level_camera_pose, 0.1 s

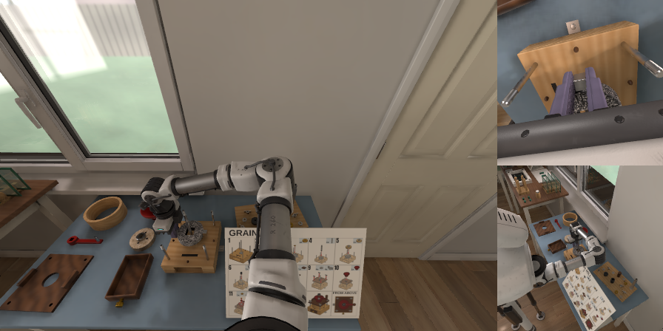R -280 600 378, 0 100 1, 1 -1 100, 16. Base. Camera 721, 0 60 80, 100 0 0
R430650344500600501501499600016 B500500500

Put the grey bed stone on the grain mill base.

R430655344501600501501499600000
